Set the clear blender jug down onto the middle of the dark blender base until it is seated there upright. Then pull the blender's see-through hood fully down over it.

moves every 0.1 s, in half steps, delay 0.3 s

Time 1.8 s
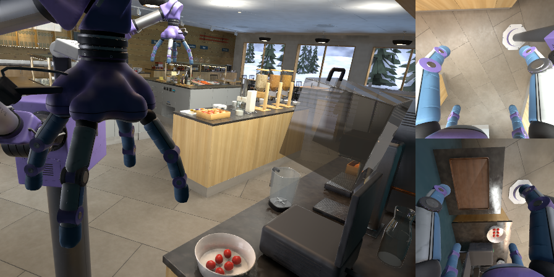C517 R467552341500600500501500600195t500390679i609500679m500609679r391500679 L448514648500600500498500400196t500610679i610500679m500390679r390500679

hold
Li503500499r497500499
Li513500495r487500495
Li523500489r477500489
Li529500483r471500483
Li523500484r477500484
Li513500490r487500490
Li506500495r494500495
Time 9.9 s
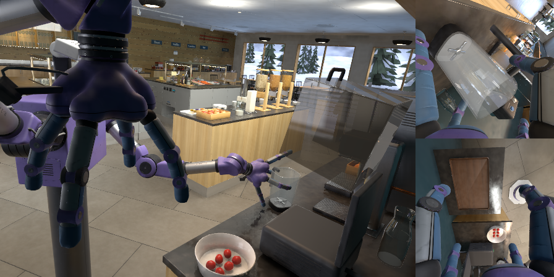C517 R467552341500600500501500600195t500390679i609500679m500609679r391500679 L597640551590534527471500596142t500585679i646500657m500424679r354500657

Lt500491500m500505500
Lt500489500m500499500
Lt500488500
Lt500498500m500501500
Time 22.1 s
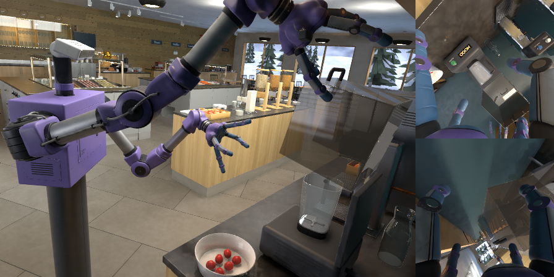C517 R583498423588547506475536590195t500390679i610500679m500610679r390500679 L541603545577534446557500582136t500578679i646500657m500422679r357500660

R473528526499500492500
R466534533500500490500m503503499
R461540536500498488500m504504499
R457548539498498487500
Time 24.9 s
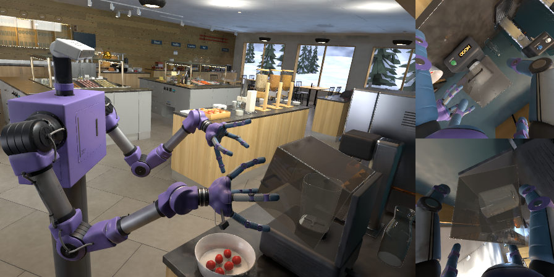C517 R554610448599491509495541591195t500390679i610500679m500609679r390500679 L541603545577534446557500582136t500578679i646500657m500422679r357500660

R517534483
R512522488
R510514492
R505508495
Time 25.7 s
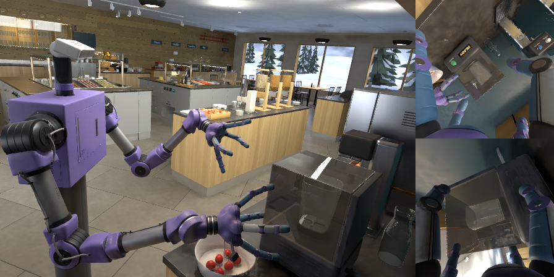C517 R561627441599491510495540591195t500390679i610500679m498611678r390500679 L541603545577534446557500582136t500578679i646500657m500422679r357500660

R486498500m503496501
R464492496
R442478494
R428464494m499501500
R422454495
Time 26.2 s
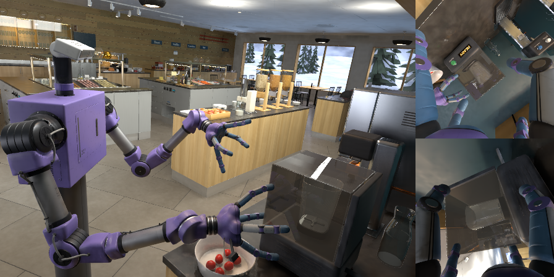C517 R560627441599491510495540591195t500390679i610500679m500610678r390500679 L541603545577534446557500582136t500578679i646500657m500422679r357500660

R420448494
R432452496
R446462497m499500500
R468478497
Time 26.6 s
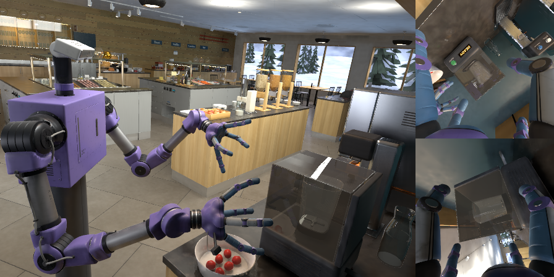C517 R546621439599491509495541591195t500390679i610500679m501609679r390500679 L541603545577534446557500582136t500578679i646500657m500422679r357500660

R486490498
hold
hold
hold
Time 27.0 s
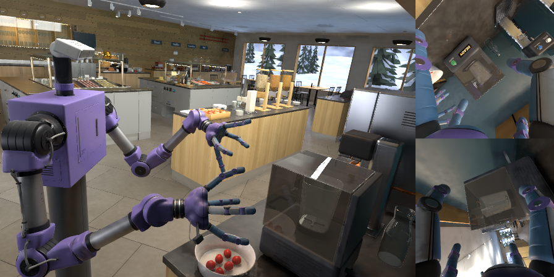C517 R534613438599491509495540591195t500390679i610500679m500610679r390500679 L541603545577534446557500582136t500578679i646500657m500422679r357500660

hold
hold
hold
hold
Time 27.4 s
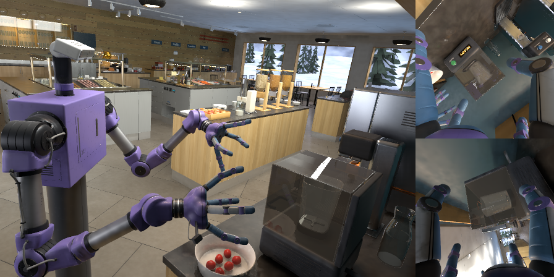C517 R534612438599491509495541591195t500390679i610500679m500610679r390500679 L541603545577534446557500582136t500578679i646500657m500422679r357500660

hold
hold
hold
hold
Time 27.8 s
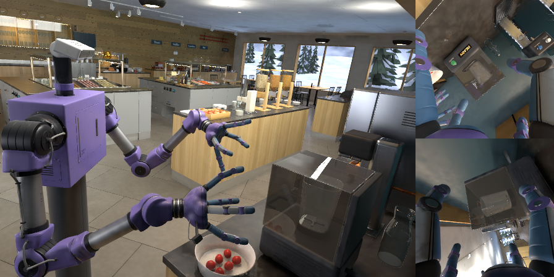C517 R534612438599491509495541591195t500390679i610500679m500610679r390500679 L541603545577534446557500582136t500578679i646500657m500422679r357500660

done
